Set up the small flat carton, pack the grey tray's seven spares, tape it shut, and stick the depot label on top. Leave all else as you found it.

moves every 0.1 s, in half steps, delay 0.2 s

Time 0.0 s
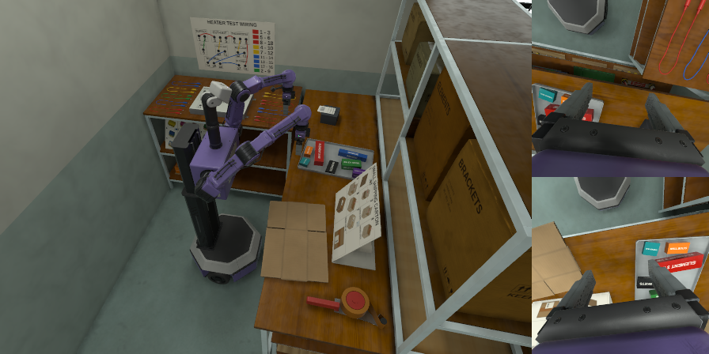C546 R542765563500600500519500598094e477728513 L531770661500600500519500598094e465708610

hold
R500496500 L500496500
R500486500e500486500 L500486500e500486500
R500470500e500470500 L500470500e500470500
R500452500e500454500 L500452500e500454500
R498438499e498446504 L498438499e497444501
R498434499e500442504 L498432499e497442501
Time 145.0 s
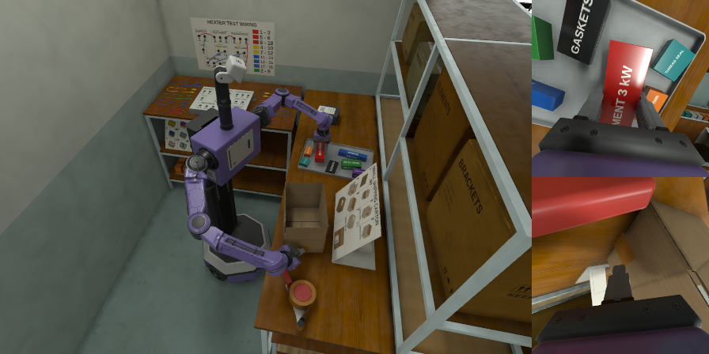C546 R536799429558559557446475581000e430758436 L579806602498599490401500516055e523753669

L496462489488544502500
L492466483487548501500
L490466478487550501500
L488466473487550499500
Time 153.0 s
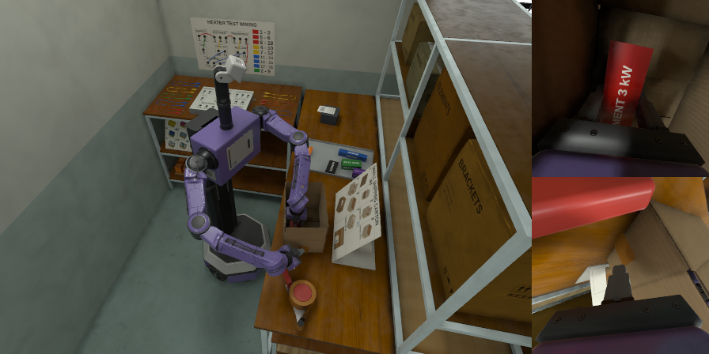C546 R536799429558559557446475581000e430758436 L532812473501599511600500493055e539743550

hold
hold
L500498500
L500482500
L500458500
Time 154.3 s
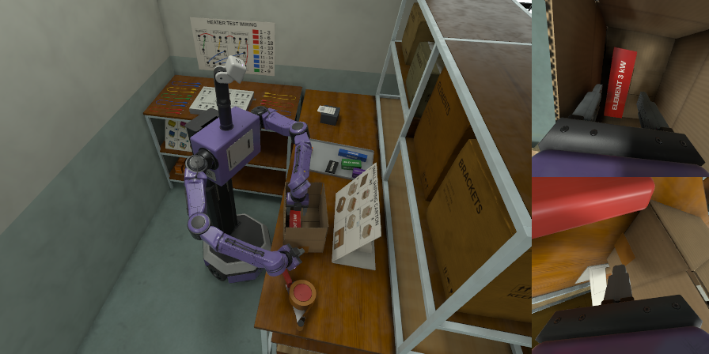C546 R536799429558559557446475581000e430758436 L532785473501599510600500493063e539731551

L504380511498488499500e482440507
L512404523497476497500e499446523
L528430545495464496500e527448553
L544452569493456495500e552452581
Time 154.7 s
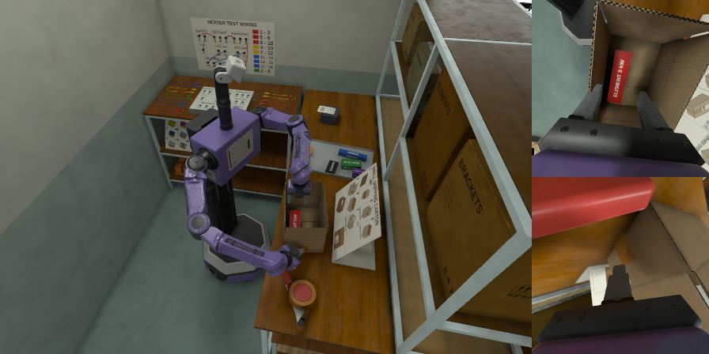C546 R536799429558559557446475581000e430758436 L532764473501600510600500496063e535720551

L562472594492452494500e571458607
L573490612492452494500e578470626
L580504622492454494500e575482633
L584516624493456495500e566490635
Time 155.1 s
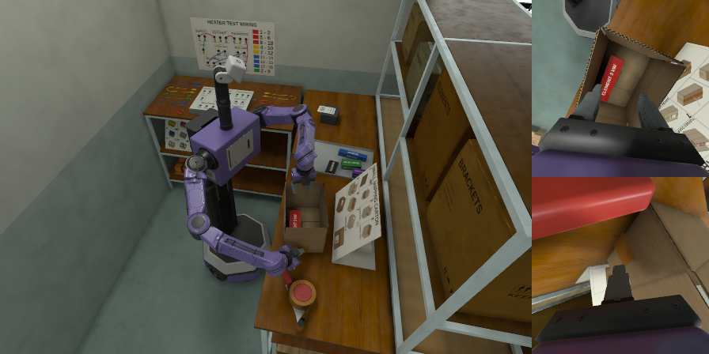C546 R536800429558559557446475581000e430758436 L539756484502600506598497518063e541713561

L586526623493458495500e556502631
L588532619495458496500e546510629
L591538618495460496500e540520624
L591542616495460496500e533526621
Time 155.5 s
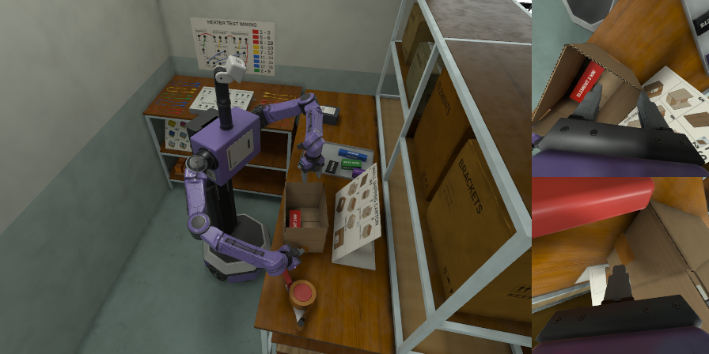C546 R536799429558559557446475581000e430758436 L552758502505600502591495541063e552710582

L592546614494460493500e525532618
L591548611494462493500e518538615
L592550610494462493500e509540609
L593550608493462495500e503542604
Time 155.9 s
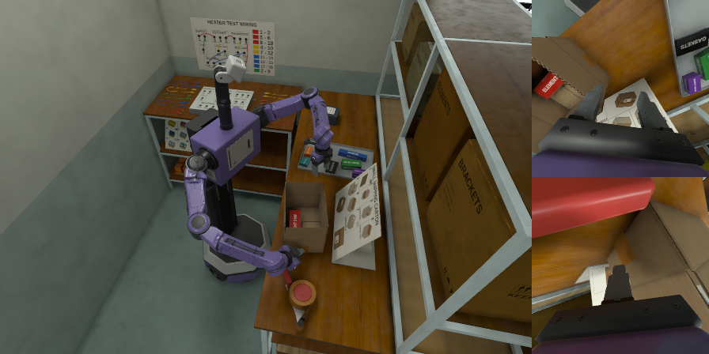C546 R536799429558559557446475581000e430758436 L566765520507600500580494560063e558714602

L593552608493462495500e498546600
L594554606493462495500e494548595
L593554608494460493500e489544585
L594554606494460493500e485542581
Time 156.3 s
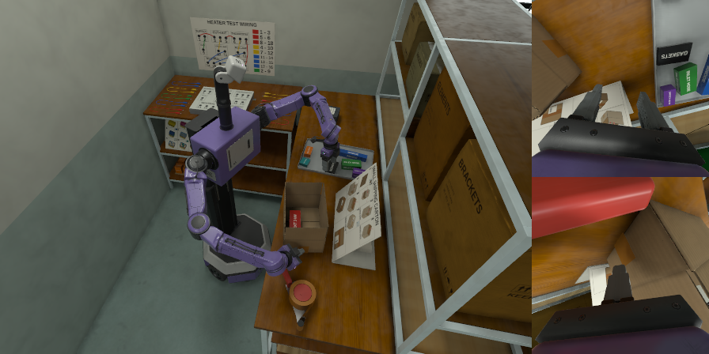C546 R536799429558559557446475581000e430758436 L580773537510599498566495575063e559720619

L591554607494460493500e483546575
L591552607494462493500
L592552610494462493500
L591550611494460493500
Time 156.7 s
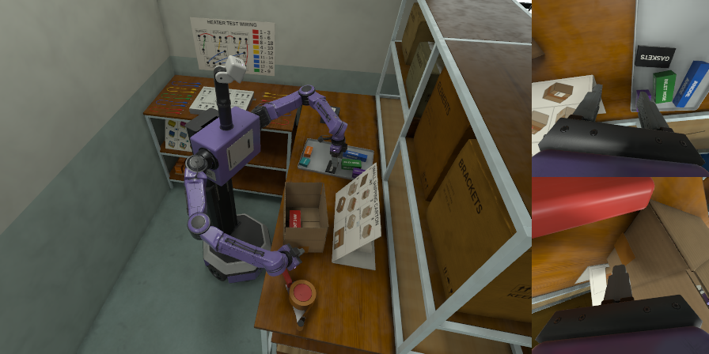C546 R536799429558559557446475581000e430758436 L595781553514599497548496587063e557727632

L591546611494460493500
L586542607494460493500
L571532592494466493500
L555522570495474496500
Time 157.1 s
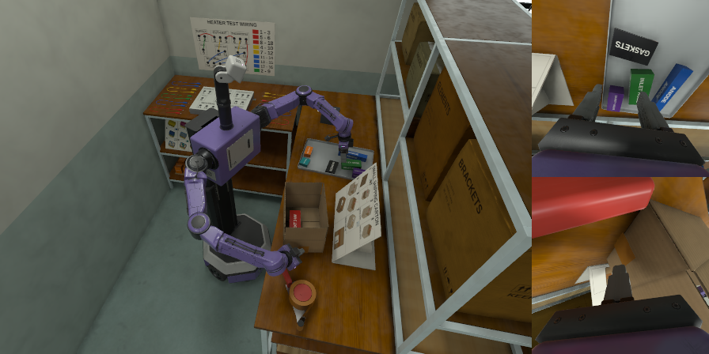C546 R536799429558559557446475581000e430758436 L609789570518598497529498596063e553733641

L532512542
hold
hold
L502500501
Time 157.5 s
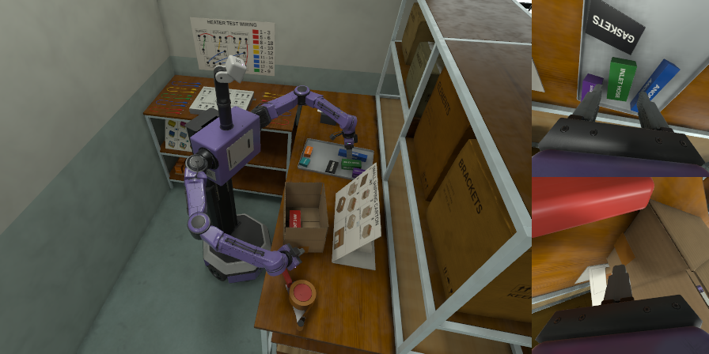C546 R536799429558559557446475581000e430758436 L617792581520598497515500599063e551736646

hold
hold
L501522498500500500513
L503544497
L504568495
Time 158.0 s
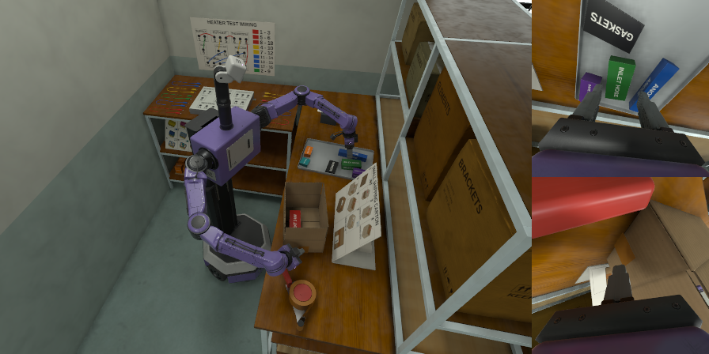C546 R536799429558559557446475581000e430758436 L618793581520598497515500599063e551736646

L507578494e508520491
L506574496e509520489
L503564497e505516493
L503552499
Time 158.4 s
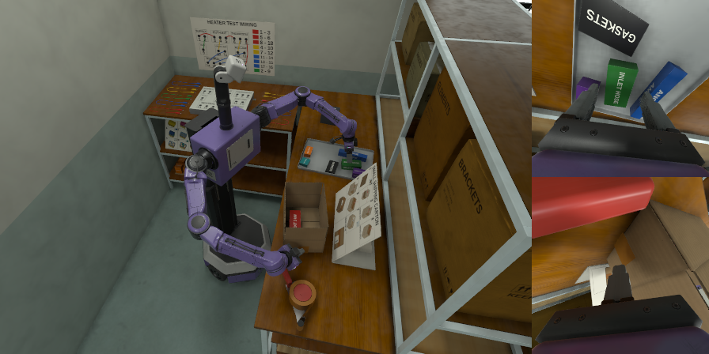C546 R536799429558559557446475581000e430758436 L618801581520598497515500599076e552737645

L500544500
L498532499
hold
hold
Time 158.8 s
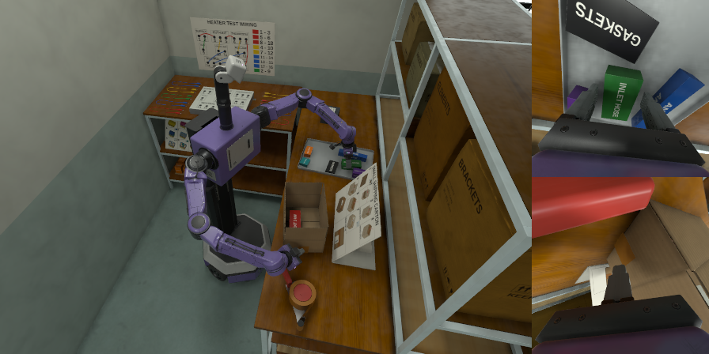C546 R536799429558559557446475581000e430758436 L619810580520598497515500599076e553739643

hold
hold
L500500500500500500475
hold
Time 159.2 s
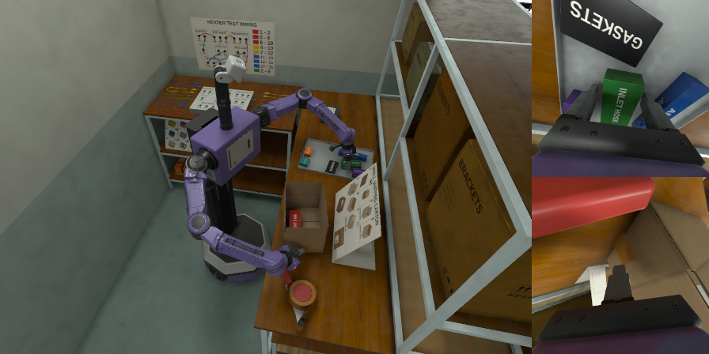C546 R536799429558559557446475581000e430758436 L619812580520598497515500599076e553740643

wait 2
L500498500
L500488500
L500472500
L500444500
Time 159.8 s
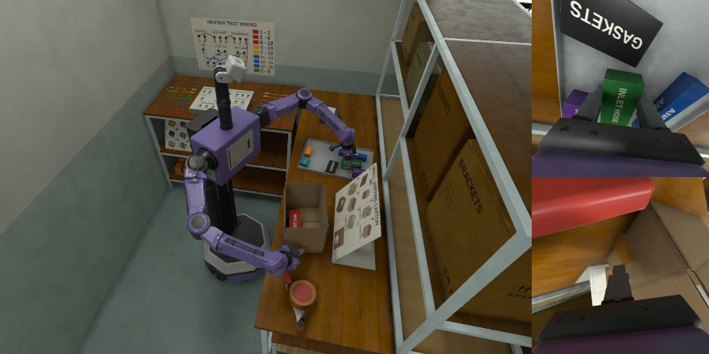C546 R536799429558559557446475581000e430758436 L619812580520598497515500599057e553740643

L498420499500502500500
L493406491498512499500
L486404477498524499500
L477406453498536499500
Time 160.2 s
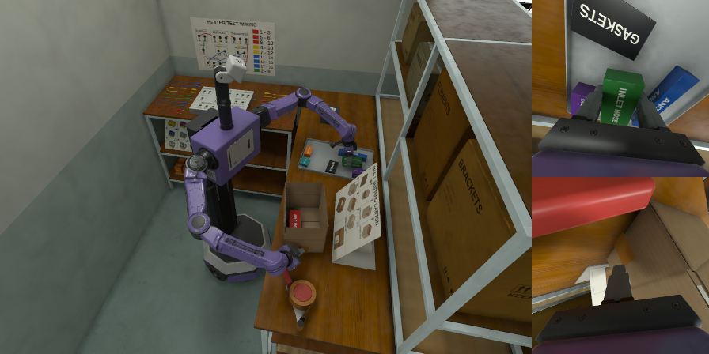C546 R536799429558559557446475581000e430758436 L619804580520598497516500599057e552739644

L465410430498546499500
L451416407497550501500
L440420391497550501500e519474462
L434424382496548500500e523474451
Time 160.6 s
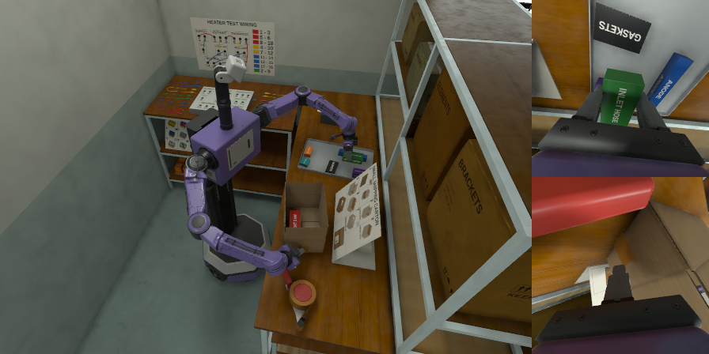C546 R536799429558559557446475581000e430758436 L615790573519598492534501594057e552735644

L430430376496544500500
L428436375498542499500
L427440372498540499500
L425442372498538499500
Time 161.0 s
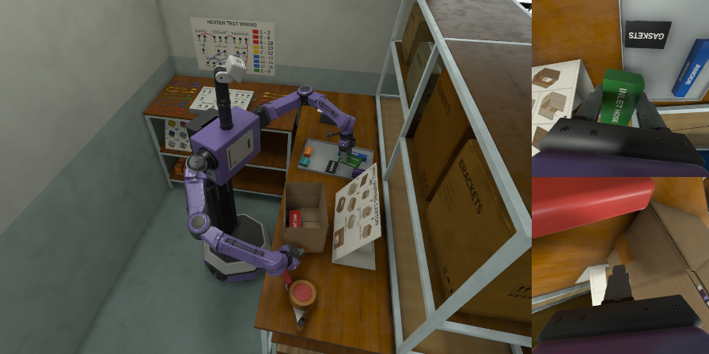C546 R536799429558559557446475581000e430758436 L605779555516598486556503583057e555731637

L425446372498536499500e517464416
L425446372498534499500e514468412
L425450372498534499500
L423450371498534499500
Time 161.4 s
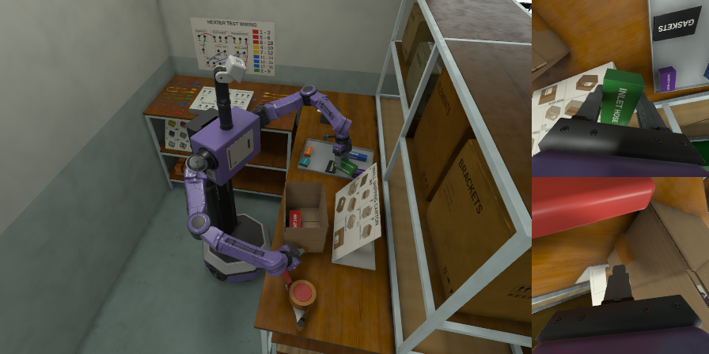C546 R536800429558559557446475581000e430758436 L594770535513598483572503569057e558724625

L423452371496534498500
L423452371498532499500e492470392
L421454370498532499500e488476388
L421456370499532497500e482482381
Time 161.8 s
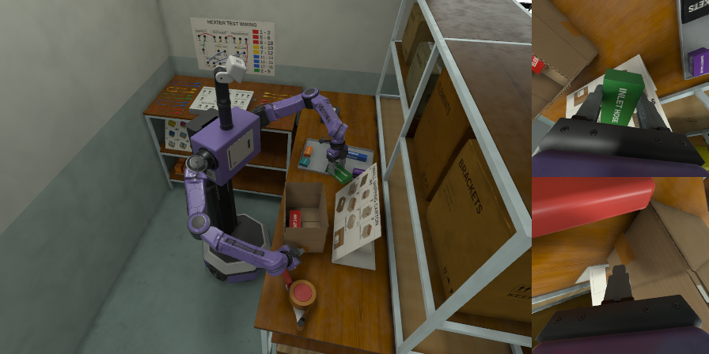C546 R536799429558559557446475581000e430758436 L583763515510597480583503555057e560719610

L421458370499534497500
L421462370499534497500
L421464370499536497500e453492373
L419470369499538497500e444500369
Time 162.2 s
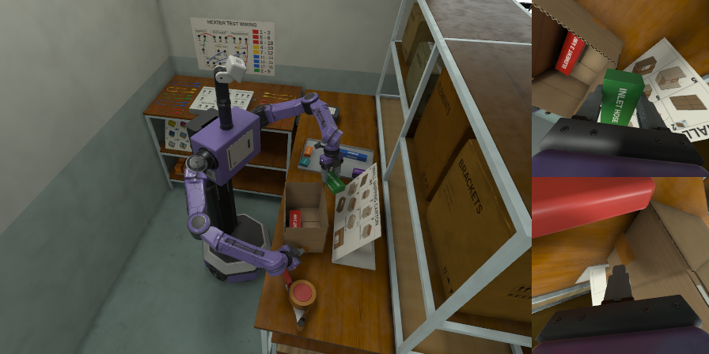C546 R536799429558559557446475581000e430758436 L571756495507597479592502540057e557715592

L422478368501540498500e430510365
L424494373501544498500e421520365
L430510385501546498500e417528375
L446532413501544498500e434536406
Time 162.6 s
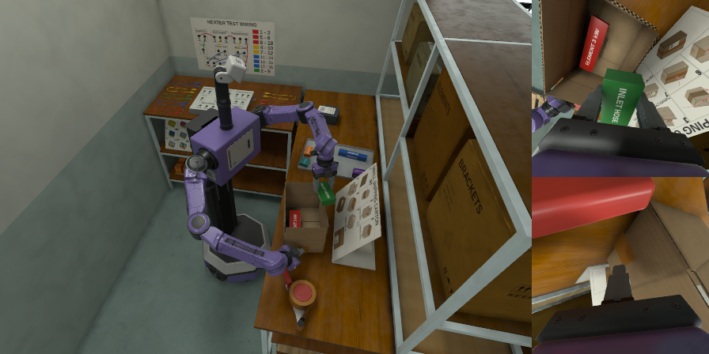C546 R536799429558559557446475581000e430758436 L559751475503598478598501520057e549714571

L464544443501538498500e459536439
L483540473501524498500
hold
hold
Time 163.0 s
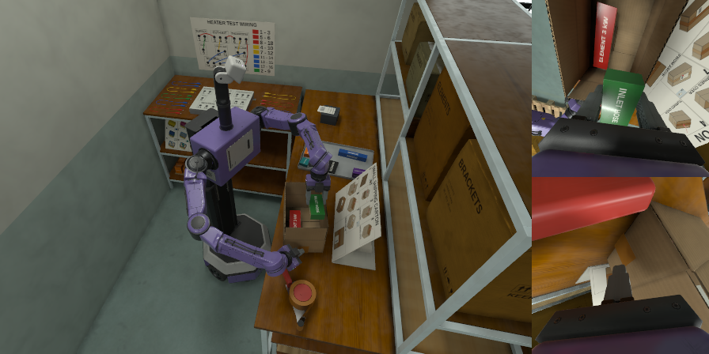C546 R536800429558559557446475581000e429758436 L550756461499598479600501497057e538719554

L500502500500502500500
hold
hold
hold
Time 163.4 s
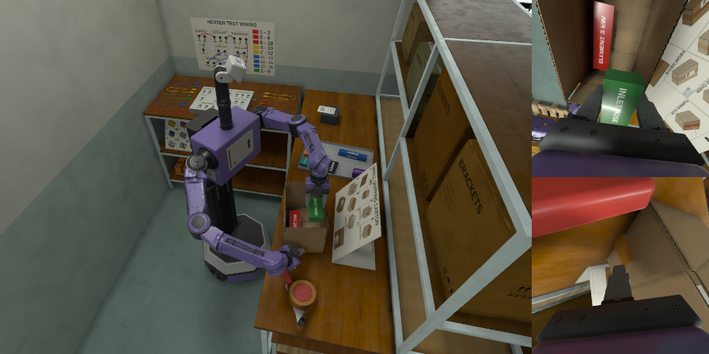C546 R536799429558559557446475581000e430758436 L550758460498598480600500494057e537721553

L501544503
L501588503
L501628503
L502642501e534560517
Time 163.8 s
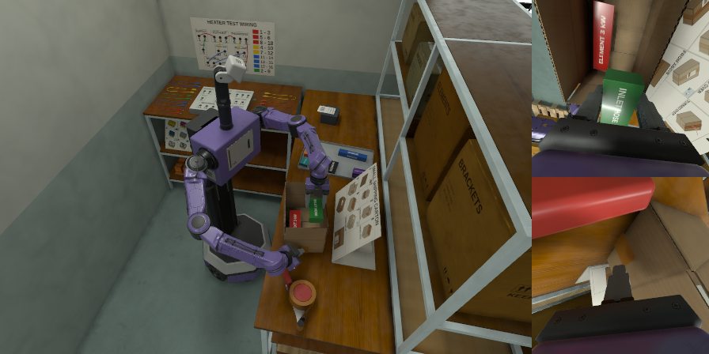C546 R536799429558559557446475581000e430758436 L550760460499598480600500494057e537721553

L500646500e528564512
L499648502e523570508
L497646501e513568499
L499644502e508566501
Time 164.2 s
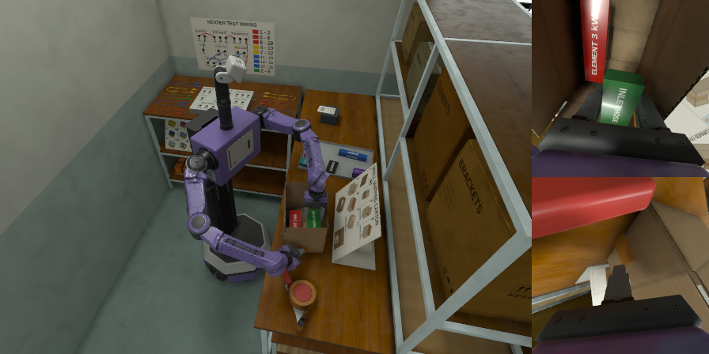C546 R536800429558559557446475581000e430758436 L550782460498598480600500494057e542730555

L499622502e503560497
L499596502
L499564502498500499500
L499542502
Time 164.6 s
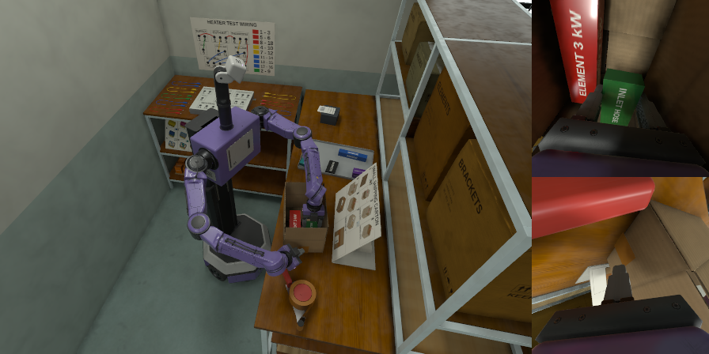C546 R536800429558559557446475581000e430758436 L550804460498598480600500493057e544740555

L499524502
hold
hold
L500500500
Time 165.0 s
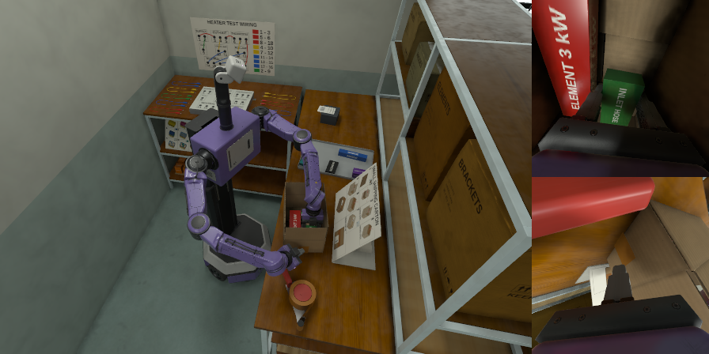C546 R536799429558559557446475581000e429758436 L550811460499598479600500493057e544744554

hold
hold
L500500500500500500510
L500500500500500500508
hold
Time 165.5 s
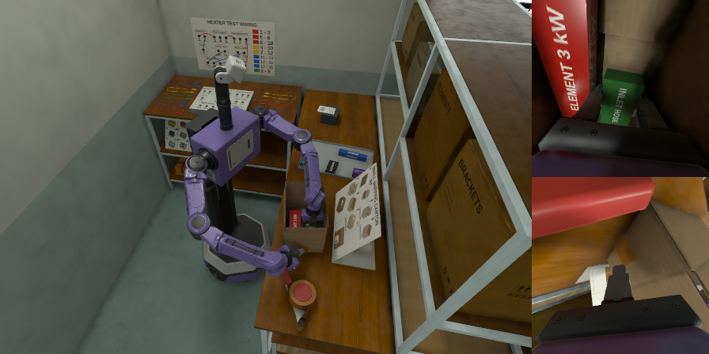C546 R536799429558559557446475581000e429758436 L550812460499598479600500493057e544745554

hold
L500488500
L500470500
L500440500
L500408500
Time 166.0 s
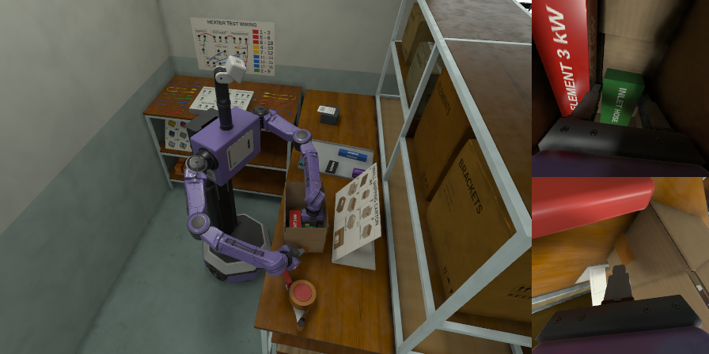C546 R536799429558559557446475581000e430758436 L550811460499598479600500493065e544745554

L499382502e502446505
L499368502e498444504
L499364502e493444501
L500364500e485442495
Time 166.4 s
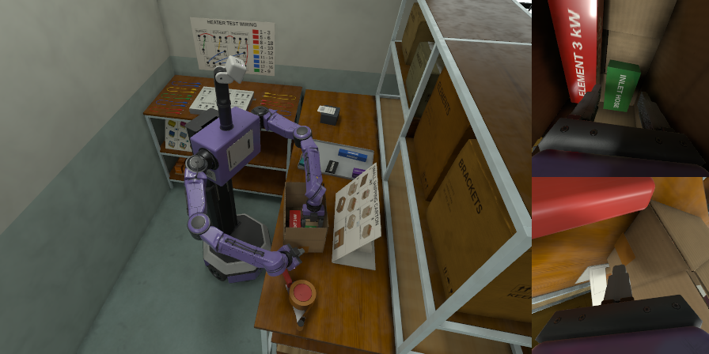C546 R536799429558559557446475581000e430758436 L550800460499598479600500493065e544738555

L498362499e477440492
L500362500e472442488
L499374502501506498500
L502398510503518497500
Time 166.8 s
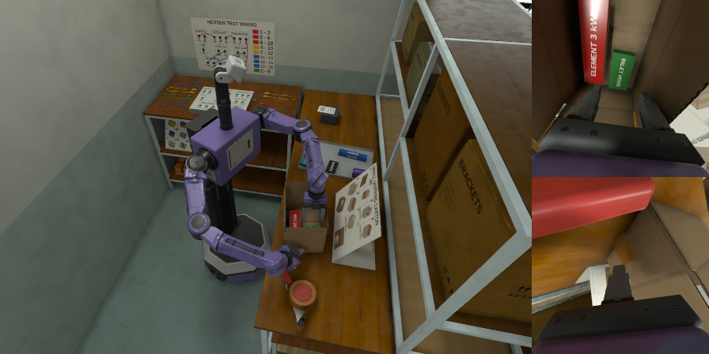C546 R536799429558559557446475581000e430758436 L550779460499598479600500493065e543730555

L510424522503530497500
L521444537506540496500
L533458556506546496500
L544470574505550493500e547494553
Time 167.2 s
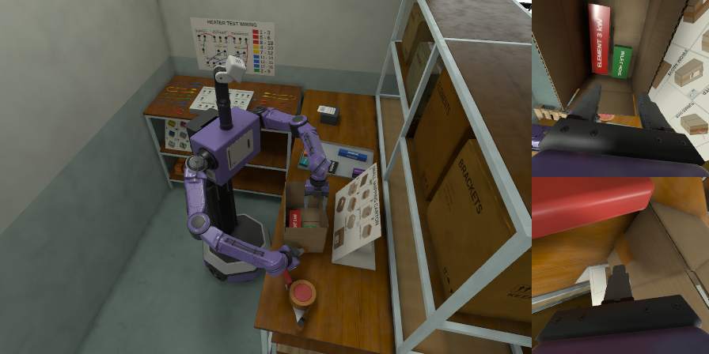C546 R536799429558559557446475581000e430758436 L550761461498598480599499487065e539722554

L555484589505552493500e560502567
L564494600505552493500e564510578
L572504605507552494500e561514585
L577512610507550494500e559520591
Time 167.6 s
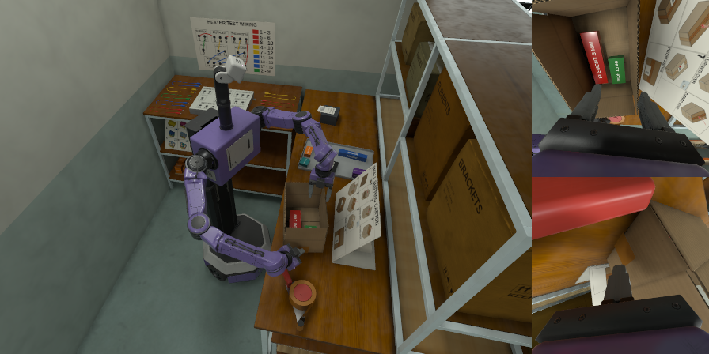C546 R536800429558559557446475581000e430758436 L556756471497599483592497462065e545721561

L580520613508550492500e555526589
L582528616506550492500
L586534618506552492500
L591538618506552492500e539540591
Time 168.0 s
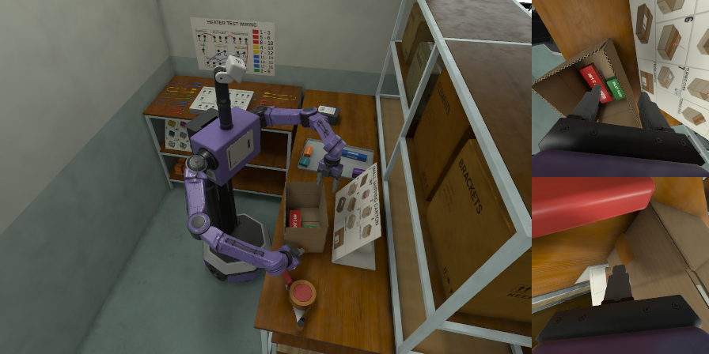C546 R536799429558559557446475581000e430758436 L567757487496599487578495438065e554723574

L591544616507552494500e531544583
L592546614506550492500e527544579
L593550612506550492500e520546579
L594552610506550492500e515546576
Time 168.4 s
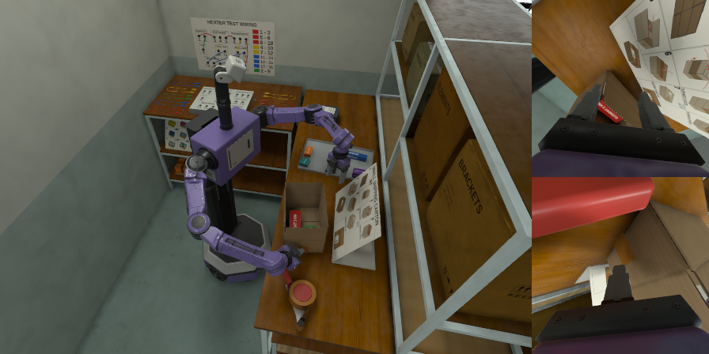C546 R536799429558559557446475581000e430758436 L580762505498600491558494419065e561729589

L592556610506550492500e511548570
L592558610506550492500e507546570
Re502504501 L590560609505550489500e504548567
L590560609505550489500e501542564
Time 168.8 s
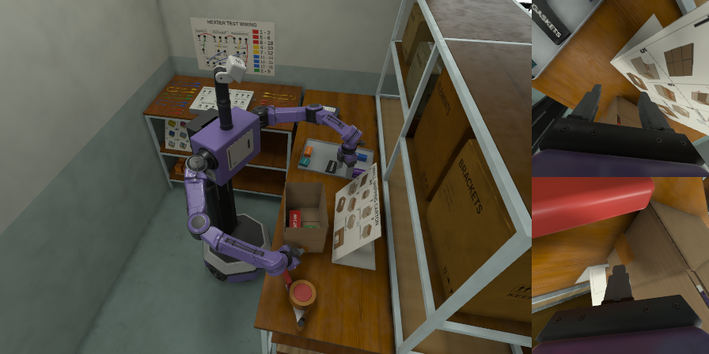C546 R536799429558559557446475581000e430758436 L595770522500600494534494406065e564736601

Re497510501 L590562609505550489500e496544559
L588558608505550489500e493542556
L586554607505550489500
L585550606505550489500
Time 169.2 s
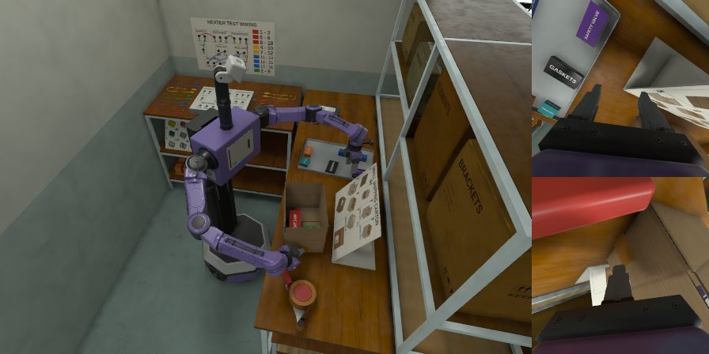C546 R536800429558559557446475581000e430759436 L609779539503600495507495400065e564743611

L574542595507544490500
L559530576506536492500
L538518547503524493500
L521508527502514496500
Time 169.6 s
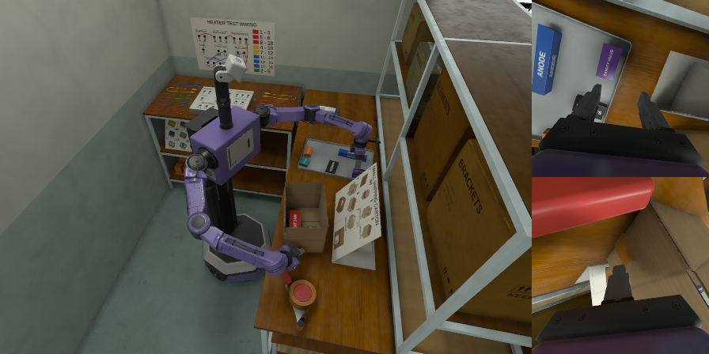C546 R536799429558559557446475581000e430758436 L622787555507600497481498402065e563748618

hold
hold
hold
hold
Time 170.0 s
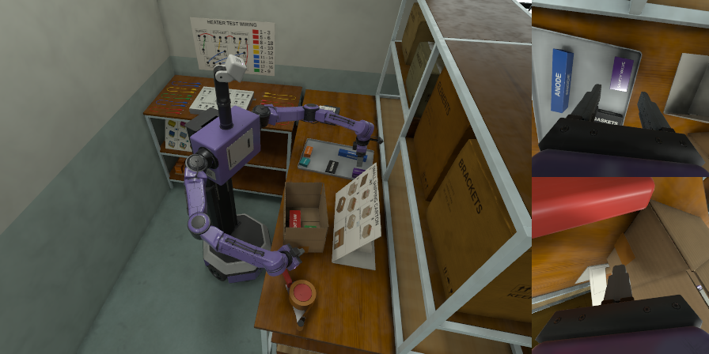C546 R536799429558559557446475581000e430758436 L627790561510599497470500405065e562749620

L500522500500500500497
L499546502
L498570504500502500500
L498582506
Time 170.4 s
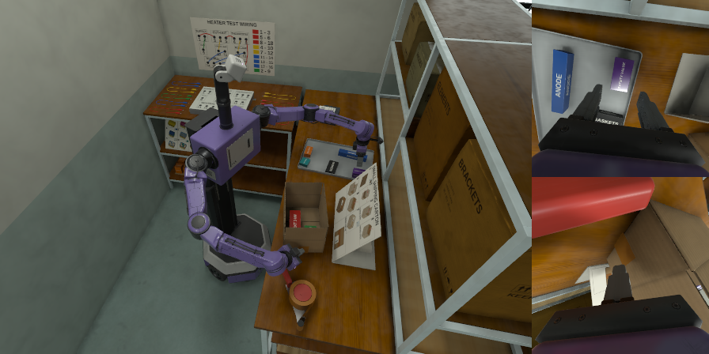C546 R536799429558559557446475581000e430758436 L627791562510599497470500405062e562749621

L498578506
L498570504e493530506
L499558502
L498548499
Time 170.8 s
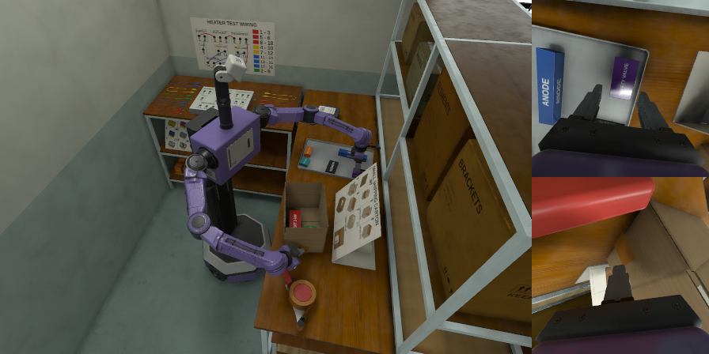C546 R536799429558559557446475581000e430758436 L627803562510599497469500405062e561752622

L500532500
hold
hold
hold
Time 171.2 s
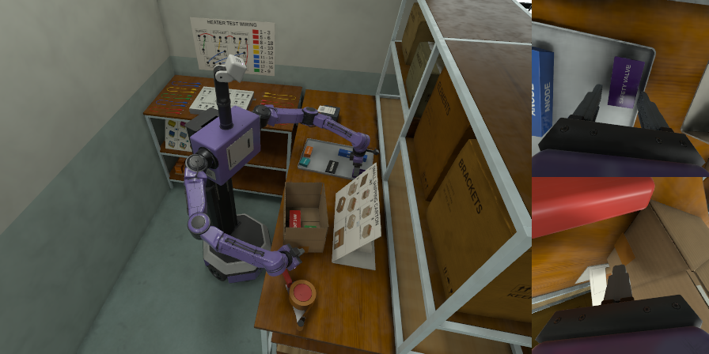C546 R536799429558559557446475581000e430758436 L627810562510599497469500405062e561756622

hold
L500500500500500500475
hold
hold
hold
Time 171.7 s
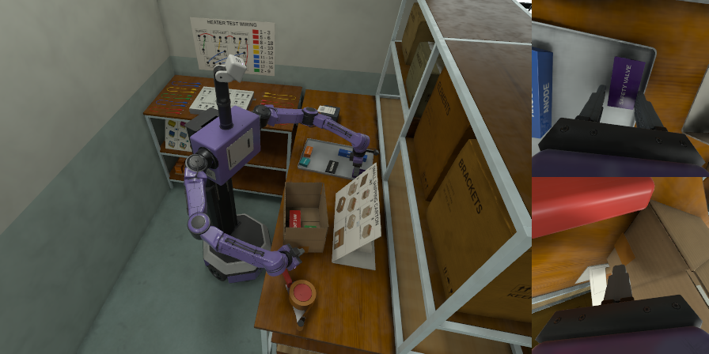C546 R536799429558559557446475581000e430758436 L627810562510599497469500405044e561756622

L499494502
L499482502
L500460500500500500504
L500432500
L497414497500494500500
L492406492501482498500
